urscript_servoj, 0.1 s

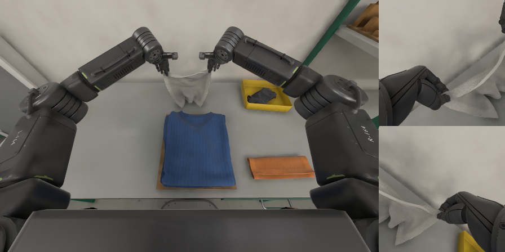R joints 86 29 -78 83 51 -69 58, 672 -97 350, 13 8 -99, 99 0 13, 2, tips 14 45 103, 17 59 105, 4 61 105, -11 55 102, -23 57 91. L joints 82 29 -72 83 47 -73 55, 671 103 350, 13 -7 -99, -99 -2 -13, 0, tips 13 -26 104, 18 -39 104, 4 -39 106, -11 -38 102, -23 -40 91. Torso joints 660. Base. Head 0 54. Camera 127 0 682, 58 0 -82, 0 -100 0
servoj([1.4979, 0.5070, -1.3616, 1.4403, 0.8931, -1.2110, 1.0075]) # right
rq_move(249) # right
set_thumb([0.014, 0.045, 0.103]) # right
set_index([0.017, 0.059, 0.105]) # right
set_middle([0.004, 0.061, 0.105]) # right
set_ring([-0.011, 0.055, 0.102]) # right
set_little([-0.023, 0.057, 0.091]) # right
servoj([1.4245, 0.5045, -1.2490, 1.4536, 0.8275, -1.2688, 0.9680]) # left
rq_move(254) # left
set_thumb([0.013, -0.026, 0.104]) # left
set_index([0.018, -0.039, 0.104]) # left
set_middle([0.004, -0.039, 0.106]) # left
set_ring([-0.011, -0.038, 0.102]) # left
set_little([-0.023, -0.040, 0.091]) # left
set_torso([0.660])
set_base([0.000, 0.000, 0.0000])
set_head([-0.0015, 0.9510])

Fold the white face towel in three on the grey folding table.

servoj([1.5038, 0.5127, -1.3609, 1.4505, 0.8887, -1.2164, 1.0092]) # right
rq_move(255) # right
set_thumb([0.017, 0.071, 0.086]) # right
set_index([0.017, 0.040, 0.100]) # right
set_middle([0.004, 0.052, 0.103]) # right
set_ring([-0.011, 0.056, 0.102]) # right
set_little([-0.023, 0.057, 0.092]) # right
servoj([1.4436, 0.5134, -1.2692, 1.4620, 0.8370, -1.2615, 0.9758]) # left
rq_move(255) # left
set_thumb([0.017, -0.058, 0.089]) # left
set_index([0.015, -0.021, 0.095]) # left
set_middle([0.004, -0.029, 0.100]) # left
set_ring([-0.011, -0.039, 0.102]) # left
set_little([-0.024, -0.040, 0.092]) # left
